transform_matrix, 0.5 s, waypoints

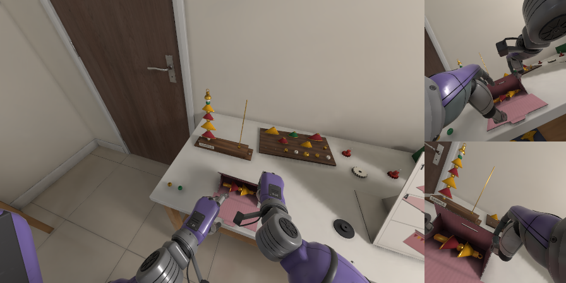R 475 -74 79, 51 7 -86, 86 -12 50, 0, tips 17 37 106, 19 50 108, 7 45 64, -10 42 56. L 359 37 81, 55 -34 -76, -78 10 -61, 49, tips 15 -3 124, 15 -91 126, 6 -44 74, -10 -40 66. Base. Camera 156 19 565, 70 17 -69, 23 -97 0
right matrix: 0.073 0.857 0.509 0.475 0.990 -0.123 0.065 -0.074 0.119 0.500 -0.858 0.079; gripper: 0.000; thumb: 0.017 0.037 0.106; index: 0.019 0.050 0.108; middle: 0.007 0.045 0.064; ring: -0.010 0.042 0.056
left matrix: -0.285 -0.782 0.555 0.359 -0.936 0.103 -0.336 0.037 0.205 -0.615 -0.761 0.081; gripper: 0.049; thumb: 0.015 -0.003 0.124; index: 0.015 -0.091 0.126; middle: 0.006 -0.044 0.074; ring: -0.010 -0.040 0.066
base: 0.000 0.000 0.000

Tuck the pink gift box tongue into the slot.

right matrix: 0.086 0.901 0.425 0.484 0.988 -0.132 0.080 -0.076 0.128 0.413 -0.902 0.083; thumb: 0.019 0.049 0.099; index: 0.022 0.038 0.100; middle: 0.007 0.045 0.063
left matrix: -0.285 -0.782 0.555 0.361 -0.936 0.103 -0.336 0.022 0.205 -0.615 -0.761 0.065; gripper: 0.026; thumb: 0.016 -0.018 0.107; index: 0.016 -0.076 0.110; middle: 0.006 -0.043 0.073; ring: -0.010 -0.040 0.065
